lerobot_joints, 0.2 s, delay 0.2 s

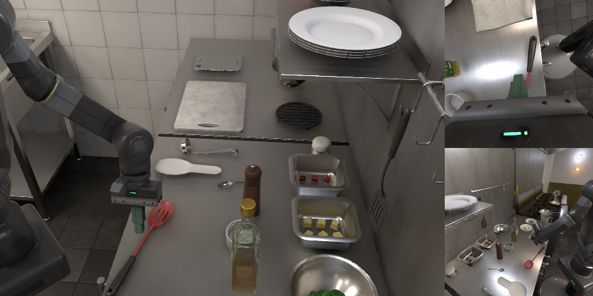R joints 23 26 112 -22 51 -48, 326 -251 125, -21 -23 -95, -65 75 -4, 0. Torso joints 530. Camera 52 -891 905, 50 60 -62, 76 -65 0
{"j1.pos": 23.1, "j2.pos": 25.5, "j3.pos": 112.0, "j4.pos": -22.4, "j5.pos": 50.8, "j6.pos": -48.1, "grip.pos": 0, "t1.pos": 530.2}

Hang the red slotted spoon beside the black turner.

{"j1.pos": 22.8, "j2.pos": 29.8, "j3.pos": 113.8, "j4.pos": -19.9, "j5.pos": 46.1, "j6.pos": -42.1, "grip.pos": 33, "t1.pos": 530.2}
